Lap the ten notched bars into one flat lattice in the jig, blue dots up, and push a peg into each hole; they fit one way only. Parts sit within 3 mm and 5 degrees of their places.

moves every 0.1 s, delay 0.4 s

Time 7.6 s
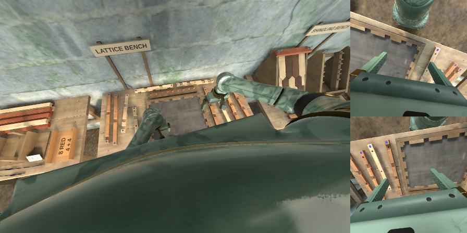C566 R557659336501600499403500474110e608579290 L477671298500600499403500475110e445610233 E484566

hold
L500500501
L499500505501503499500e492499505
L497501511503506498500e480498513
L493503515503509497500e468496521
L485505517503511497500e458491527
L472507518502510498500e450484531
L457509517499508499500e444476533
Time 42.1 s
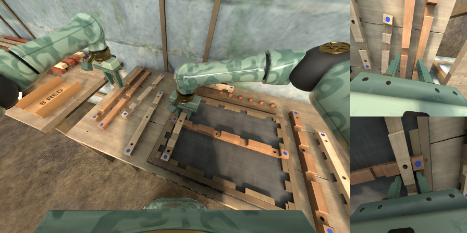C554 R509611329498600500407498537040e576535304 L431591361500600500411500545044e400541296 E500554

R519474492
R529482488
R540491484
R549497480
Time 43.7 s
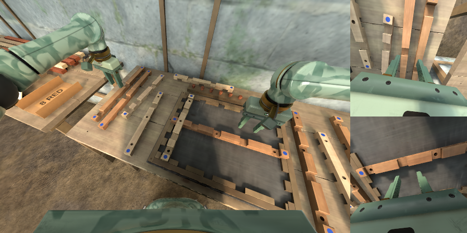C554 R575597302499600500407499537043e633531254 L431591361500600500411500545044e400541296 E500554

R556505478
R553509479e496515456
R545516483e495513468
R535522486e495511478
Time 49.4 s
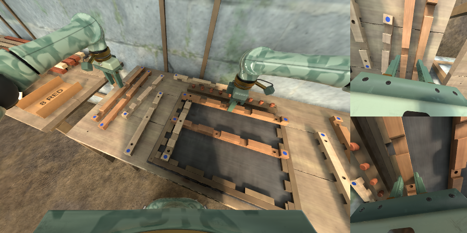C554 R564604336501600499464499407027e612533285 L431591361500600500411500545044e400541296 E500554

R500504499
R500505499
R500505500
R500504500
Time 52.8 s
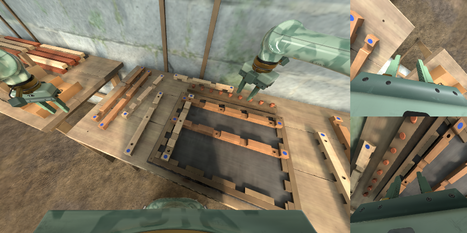C554 R578590343500600500565500424042e617535281 L376601329500600499401500487044e367542257 E500554

R529500513500460499500
R527500512500469499500
R521500509501482500500
R514500506
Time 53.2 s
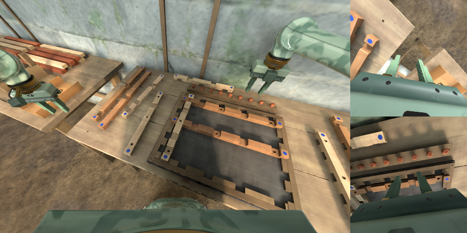C554 R591591348500600500599500486042e617539281 L376601329500600499401500487044e367542258 E500554

R507500503
R502499501500500499500
R500499499
R500499499500500500500
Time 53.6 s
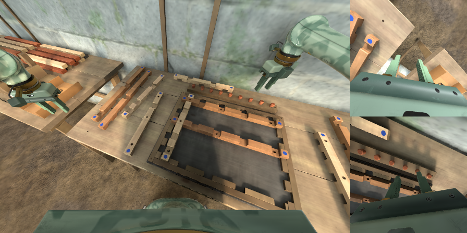C554 R602591353500600500597500524042e616540282 L376600329500600499401500487044e367542258 E500554

hold
hold
R499499500
R499499501
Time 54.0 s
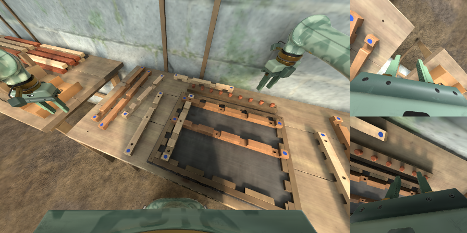C554 R603591353500600500597500525042e616540282 L376601329500600499401500487044e367542258 E500554

hold
hold
hold
B500500497
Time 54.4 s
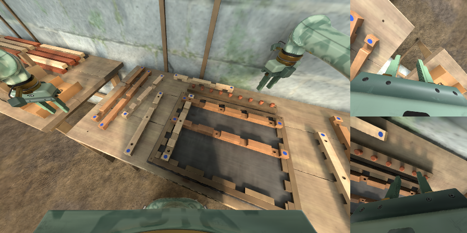C554 R603591354500600500597500525042e615540282 L376600329500600499401500487044e367542258 E500554

B500501488
B500502475
B500503462
B500503451
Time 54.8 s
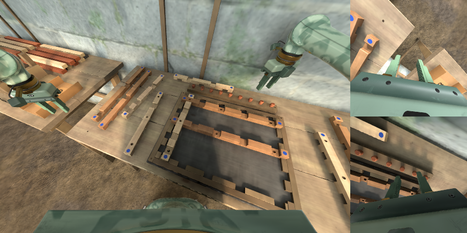C554 R603591354500600500597500525042e615540282 L376601329500600499401500487044e367542258 E500554

B500504441
B500505433
B500505430
B500505427
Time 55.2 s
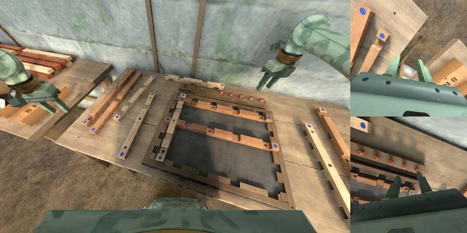C554 R603591354500600500597500524042e615540282 L376601329500600499401500488044e367542258 E500554

B500505427
B500505431
B500504436
B500504443
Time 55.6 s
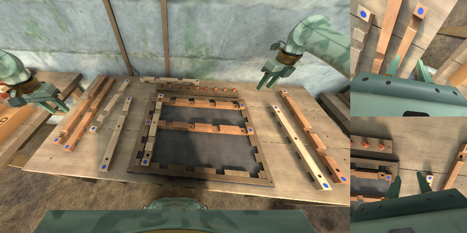C554 R603591354500600500597500524042e615540282 L376601329500600499401500487044e367542258 E500554

B500503454
L500500499500499500500 B500502465
B500502478
L500499500500500500500
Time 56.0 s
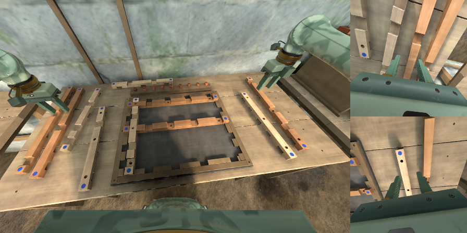C554 R603591354500600500597500524042e615540282 L376600329500600499401500487044e366542258 E500554

hold
L499500499
hold
hold
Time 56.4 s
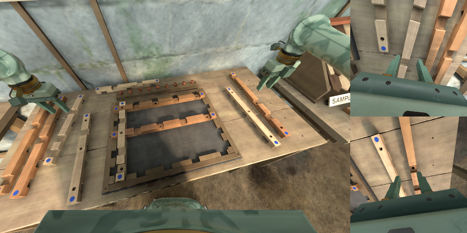C554 R603591354500600500597500524042e615540282 L376600329500600499401499487044e366542258 E500554

hold
L501504500
L502509501
L504515502500501500500
L504520502
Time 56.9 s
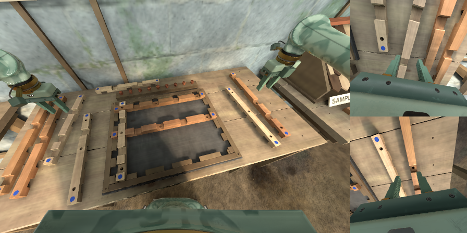C554 R603591354500600500597500524042e615540282 L376601329500600499401500487044e367542258 E500554

L503521501500501500500
L501519500
L500515500
L500511499
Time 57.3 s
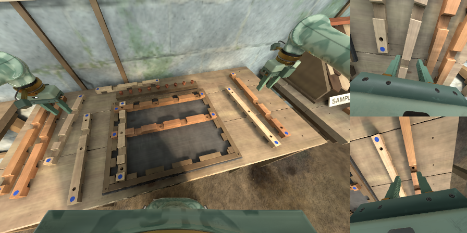C554 R603591354500600500597500524042e615540282 L377606330500600499401500488044e367544259 E500554

L500505499
hold
hold
L500499499500500500460
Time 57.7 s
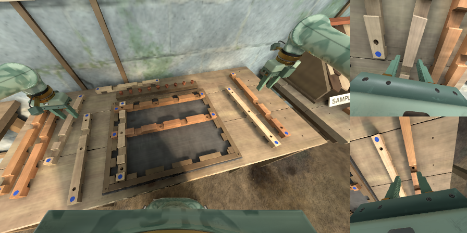C554 R603591354500600500597500525042e615540282 L378614330500600499401500488044e368546260 E500554

L500499499500500500460
L500499500500500500460
hold
hold
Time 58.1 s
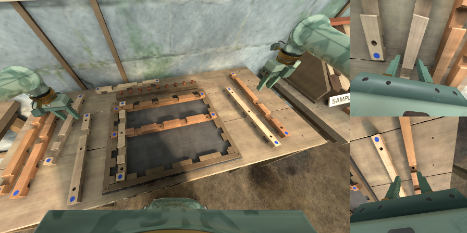C554 R603591354500600500597500524042e615540282 L378615330500600499401500488040e368546260 E500554

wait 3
L500499499
hold
hold
R501504501 L500492499
R501509502 L501483499
R502517505500501500500 L502472499
R504525508 L506464500
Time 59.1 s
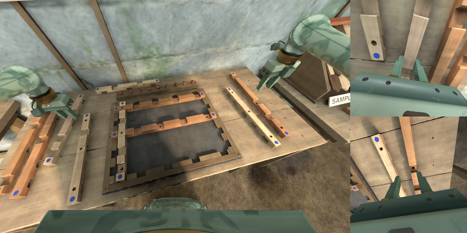C554 R603591354500600500597500524042e615540282 L378615330500600499401500488028e368546260 E500554

R504529509500501500500 L515466500
R504527508500501500500 L526475500
R503520506 L540486500500499500500
R502511504 L550495500
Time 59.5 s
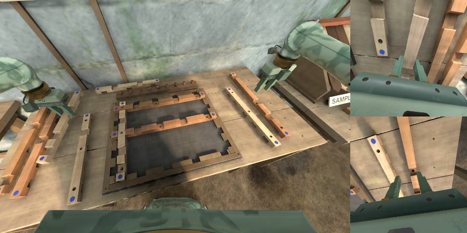C554 R604599356500600499597500524042e613544284 L379603330500600499401500488028e367543259 E500554

R501505501 L557499500499499500500
L561501500499498499500
L562501499
L563501499500499499500e520498530
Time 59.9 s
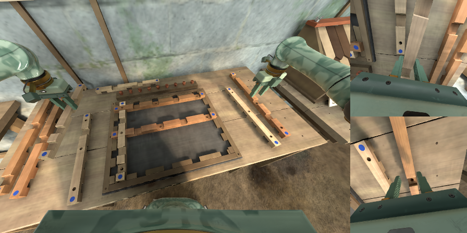C554 R606608359500600499597500523042e609548287 L395597330499600499401499487028e369541263 E500554

L563500500500498500500
L562500500499498500500
L562501500499499499500
L561501500500499499500
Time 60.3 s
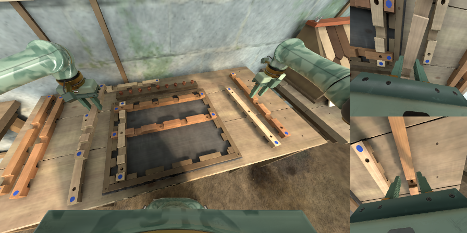C554 R606608359500600499597500523042e609548287 L423597330499600499401499485028e376542275 E500554

L563500500500498499500
L563500500500498499500
L563500500500498499500
L562500500
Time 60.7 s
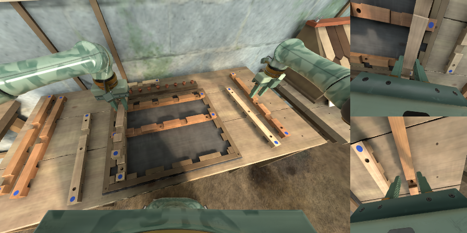C554 R605608359500600499597500523042e609549287 L450598330499600498402499482028e391541290 E500554

L562502500500499500500
L560504500500498500500e554505515
L554508500500499499500
L546511500
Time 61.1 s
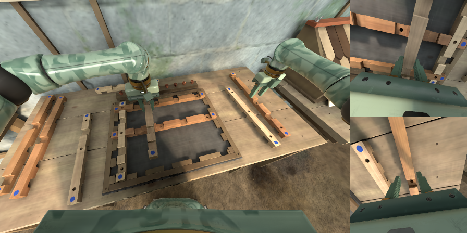C554 R605608359500600499597500523042e609548287 L478599330499600498402499479028e413540302 E500554

L531509500
L518506500
L507503500
hold
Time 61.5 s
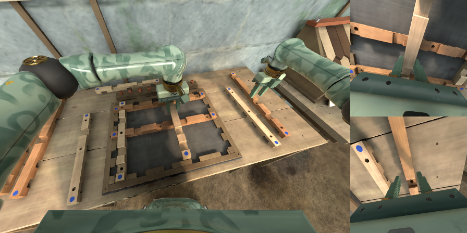C554 R605608359500600499597500523042e609548287 L502602329499600497403498477028e435542306 E500554

hold
L500499500
hold
hold
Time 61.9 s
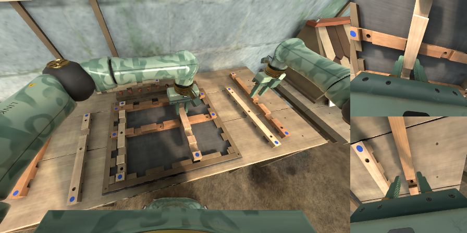C554 R605608359500600499597500523042e609548287 L507604329499600498403499478028e439543306 E500554

R502501499 L500501499499499500500
R503503499500501500500 L500503499
R503504499 L500504499
R501504499 L500504500
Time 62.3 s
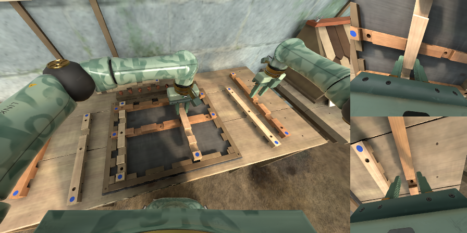C554 R605608359500600499597500523042e609548287 L507604330499600498403499478028e440544306 E500554

R500505499 L500504500
R499505500 L500504499
R499505500 L500505499
R500505500 L500505499
